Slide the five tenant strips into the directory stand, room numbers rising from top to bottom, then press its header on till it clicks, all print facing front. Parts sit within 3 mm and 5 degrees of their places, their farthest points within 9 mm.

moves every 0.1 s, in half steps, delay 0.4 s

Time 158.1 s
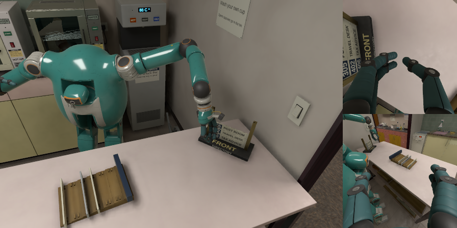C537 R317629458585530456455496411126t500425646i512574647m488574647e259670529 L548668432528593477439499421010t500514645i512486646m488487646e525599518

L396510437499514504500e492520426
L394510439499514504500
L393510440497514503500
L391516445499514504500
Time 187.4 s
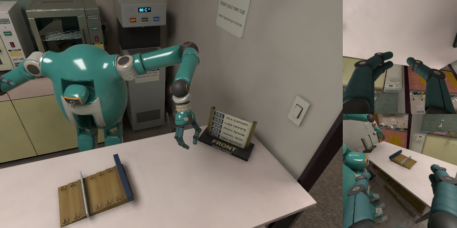C537 R317629457585530456455496411126t500425646i512574647m488574647e259670529 L524662417522590463585500552029t500524645i512477646m488478646e525601513

L388528467517508514500
L391532470530504516500
L391526473537502517500
L397528478538502513500
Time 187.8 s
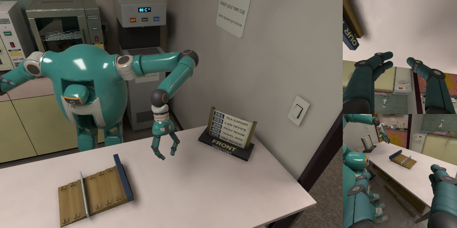C537 R317628458585530456455496411126t500425646i512574647m488574647e259670529 L500668407516591462589504545029t500524645i512477646m488478646e525605498

L404526483534502509500
L418520488524500504500
L435518494514500503500
L456512498507500501500e472502472
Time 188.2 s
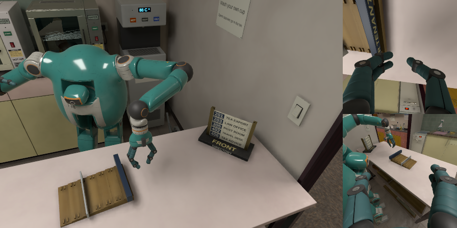C537 R317629457585530456455496411126t500425646i512574647m488574647e258670528 L475675402503599483590504543029t500524645i512477646m488478646e517610476

L473508499
L487502499
L497502500
hold
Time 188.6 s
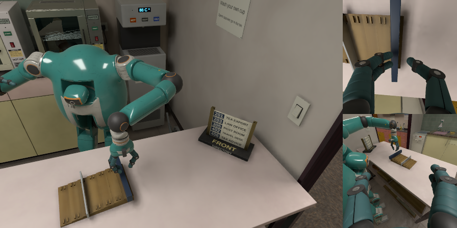C537 R316629457585530456455496411126t500425646i512574647m488574647e258670528 L458679400500600500590500543029t500524645i512477646m488477646e505615459

hold
hold
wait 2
L500502500
hold
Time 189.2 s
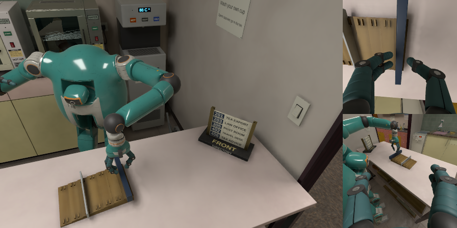C537 R317629457585530456455496411126t500425646i512574647m488574647e258670529 L456680399500600500590500543029t500524645i512477646m488477646e503615457

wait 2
L500506500
L500514500
L500524500501500499500
L499532499
L499534499500502497500
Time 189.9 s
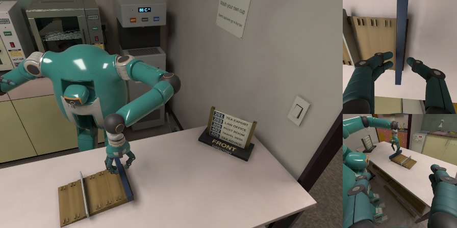C537 R317629457585530456455496411126t500425646i512574647m488574647e259670529 L456680399500600500590500543029t500524645i512477646m488477646e503615457

L500530500
L500522500500500500500
L500516500
hold
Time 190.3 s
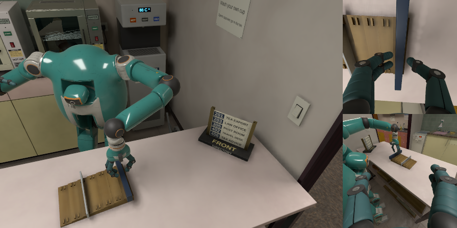C537 R317629457585530456455496411126t500425646i512574647m488574647e259670529 L456686399501600501590499543029t500524645i512477646m488477646e503617456

hold
L500500500
hold
hold
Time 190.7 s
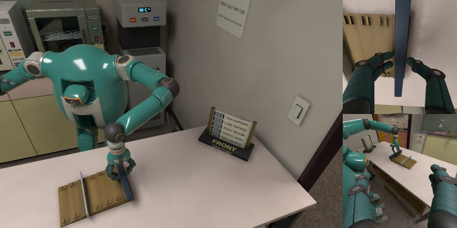C537 R317629457585530456455496411126t500425646i512574647m488574647e258670529 L456690399501600501591499542029t500524645i512477646m488477646e502620456

Lt500496500i500504500m500504500
hold
Lt500496500i500504500
Lt500496500i500504500m500504500
Lt500496500i500504500
Lt500496500i500505500m500504500
Lt500497499i500503499m500502499
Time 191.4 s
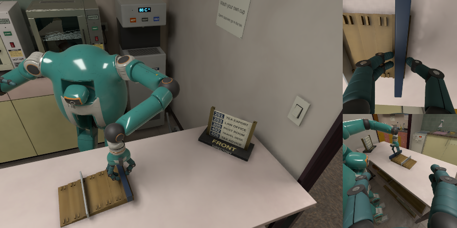C537 R317629457585530456455496411126t500425646i512574647m488574647e258670529 L456690399501600501591499542024t500521645i512480646m488480646e502620456

Lt500488495i500509496m500508497
Lt500480490i500515493m500514494
Lt500478489i500517493m500516493
L500494500i500517493m500517494
L500486500
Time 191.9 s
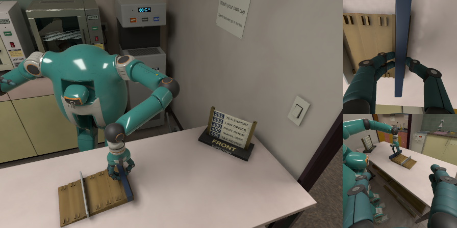C537 R317629457585530456455496411126t500425646i512574647m488574647e258670529 L456690399501600501591499542018t500518646i512483647m488483646e502620456

L506470500
L516454501500504500500
L533440504496510499500
L557436509490518499500
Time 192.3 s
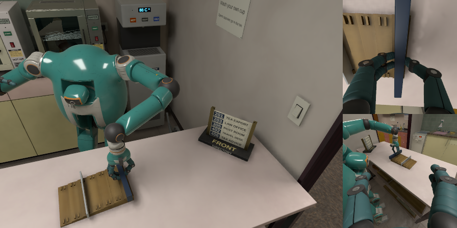C537 R317629457585530456455496411126t500425646i512574647m488574647e258670529 L456690399501600501591499542015t500516644i512484646m488484646e502620456

L579436514483526494500
L593438520475532489500
L596444523469538483500
L595450524470542476500
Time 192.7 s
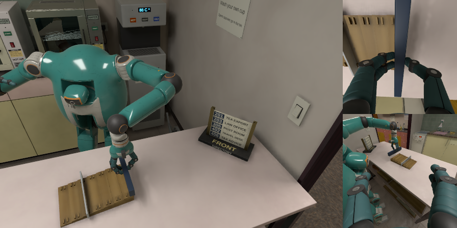C537 R316629457585530456455496411126t500425646i512574647m488574647e258670529 L461679400502600498593499537015t500516644i512484646m488484646e505615459

L593454529476544470500
L593456529485548467500
L593460531496550467500
L592464533507550467500
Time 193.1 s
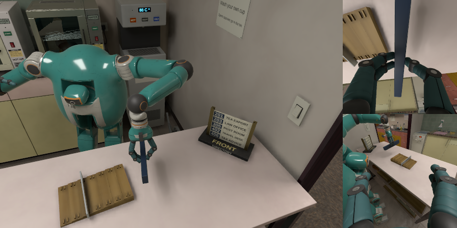C537 R317629458585530456455496411126t500425646i512574647m488574647e259670528 L482666404509597477599494513015t500516644i512484646m488484646e517608476

L592464533516550468500
L590466534518552468500
L588468540520554469500
L588468543521554470500
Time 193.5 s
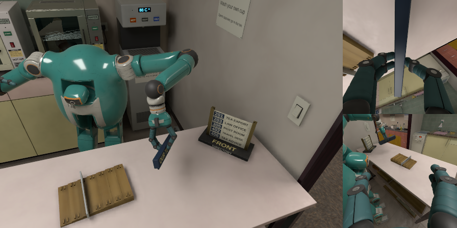C537 R317629458585530456455496411126t500425646i512574647m488574647e259670529 L502657411520591464593471479015t500516644i512484646m488484646e524604496

L585470545524554470500
L583474547526554472500
L583476550526554472500
L585476554527554473500e498500547
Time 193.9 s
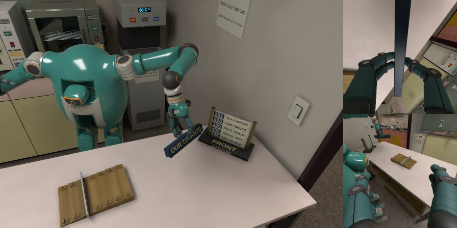C537 R317629457585530456455496411126t500425646i512574647m488574647e259670529 L522650419528590467568457441015t500516644i512484646m488484646e525601509

L583478558530554476500
L583480561530552479500
L582484565531550486500
L580484567537548497500
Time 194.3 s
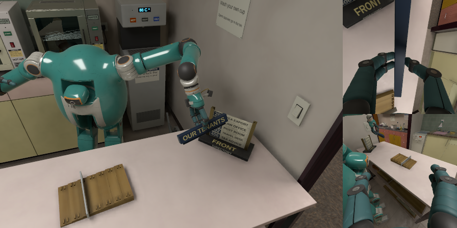C537 R317629457585530456455496411126t500425646i512574647m488574647e259670529 L541644430534590471530461413015t500516644i512484646m488484646e525599520

L583490570538546510500
L585494571537542520500
L579500574531538526500
L570508574525534526500t500480491m500517492
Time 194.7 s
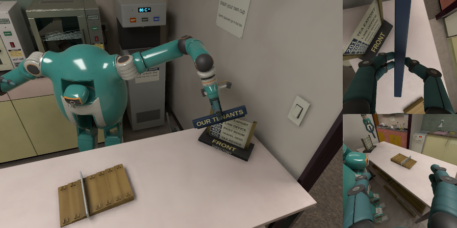C537 R317629457585530456455496411126t500425646i512574647m488574647e259670529 L559640444535591479490481402015t500516644i512484646m488484646e524598529

L562516568517526520500
L549522555510518513500
L535522541506512506500
L521518524501508501500
